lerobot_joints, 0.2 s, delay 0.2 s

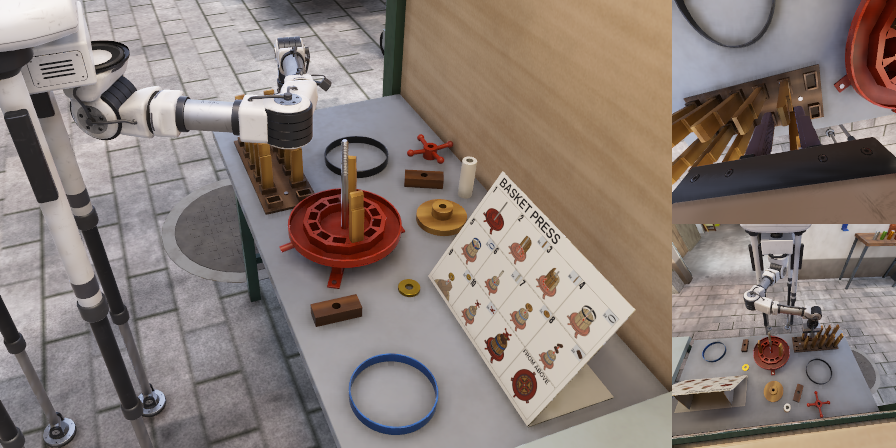R joints 33 89 -95 112 88 -86 79, 665 180 912, 0 0 -100, -1 -100 0, 30. Torso joints 690. Base. Camera 292 -1204 1798, 25 72 -64, 94 -34 -1
{"j1.pos": 32.9, "j2.pos": 89.2, "j3.pos": -94.6, "j4.pos": 111.7, "j5.pos": 87.6, "j6.pos": -85.7, "j7.pos": 79.2, "grip.pos": 27, "t1.pos": 689.9, "forward.pos": 0.0, "left.pos": 0.0, "turn_left.pos": 0.0}

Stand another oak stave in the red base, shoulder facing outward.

{"j1.pos": 32.8, "j2.pos": 87.7, "j3.pos": -96.6, "j4.pos": 111.3, "j5.pos": 85.5, "j6.pos": -84.5, "j7.pos": 79.2, "grip.pos": 27, "t1.pos": 689.9, "forward.pos": 0.0, "left.pos": 0.0, "turn_left.pos": 0.0}
